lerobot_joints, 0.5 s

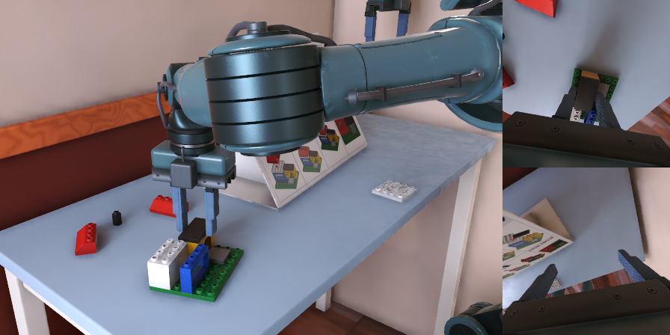R joints 100 38 -82 76 -85 105 -141, 539 -238 246, -1 1 -100, 0 -100 -1, 110. L joints 88 86 -100 111 86 -79 -31, 366 428 58, 0 0 -100, -84 -55 0, 36. Torso joints 293. Base. Camera -192 785 414, 71 -59 -37, -64 -77 0
{"right_j1.pos": 99.7, "right_j2.pos": 38.0, "right_j3.pos": -82.2, "right_j4.pos": 75.7, "right_j5.pos": -85.2, "right_j6.pos": 105.3, "right_j7.pos": -141.1, "right_grip.pos": 100, "left_j1.pos": 88.2, "left_j2.pos": 85.9, "left_j3.pos": -99.8, "left_j4.pos": 111.0, "left_j5.pos": 85.5, "left_j6.pos": -79.2, "left_j7.pos": -31.3, "left_grip.pos": 33, "t1.pos": 292.8, "forward.pos": 0.0, "left.pos": 0.0, "turn_left.pos": 0.0}

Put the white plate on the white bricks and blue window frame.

{"right_j1.pos": 99.6, "right_j2.pos": 38.1, "right_j3.pos": -82.2, "right_j4.pos": 75.7, "right_j5.pos": -85.2, "right_j6.pos": 105.3, "right_j7.pos": -141.1, "right_grip.pos": 100, "left_j1.pos": 89.5, "left_j2.pos": 86.0, "left_j3.pos": -98.0, "left_j4.pos": 112.5, "left_j5.pos": 86.6, "left_j6.pos": -82.2, "left_j7.pos": -31.1, "left_grip.pos": 71, "t1.pos": 293.3, "forward.pos": -0.2, "left.pos": 0.2, "turn_left.pos": 0.0}
